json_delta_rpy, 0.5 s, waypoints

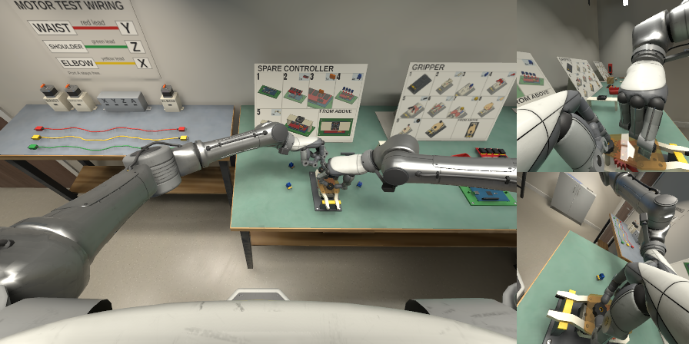R 498 -243 918, 2 4 -100, 32 95 5, 9, tips 17 32 122, 19 68 122, 7 47 69, -11 45 61. L 568 -224 930, -39 -51 -77, -48 82 -31, 0, tips 23 -48 87, 18 -54 135, 7 -47 80, -11 -43 71. Base. Head 0 55. Camera 125 -1 1530, 57 0 -82, 0 -100 0

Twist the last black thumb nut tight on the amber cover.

{"right": {"position": {"x": 0.1, "y": 0.3, "z": -2.5}, "rotation": {"roll": -0.3, "pitch": 0.6, "yaw": 12.9}, "grip": 0.16, "thumb": {"thumb_x": -1.0, "thumb_y": -5.2, "thumb_z": 0.0}, "index": {"index_x": 0.0, "index_y": 4.5, "index_z": 1.0}, "middle": {"middle_x": 0.0, "middle_y": 0.0, "middle_z": 1.6}, "ring": {"ring_x": 0.0, "ring_y": -0.5, "ring_z": 1.6}}, "left": {"position": {"x": 1.0, "y": -0.3, "z": -7.3}, "rotation": {"roll": 0.5, "pitch": 0.0, "yaw": 0.1}, "thumb": {"thumb_x": 0.0, "thumb_y": 0.5, "thumb_z": 0.4}, "index": {"index_x": -2.9, "index_y": -11.2, "index_z": 1.9}, "middle": {"middle_x": 0.0, "middle_y": 0.0, "middle_z": -0.1}, "ring": {"ring_x": 0.0, "ring_y": 0.0, "ring_z": -0.1}}, "base": {"forward": 0.1, "left": 0.0, "turn_left": 0.0}, "head": {"pan": 0.1, "tilt": 0.0}}
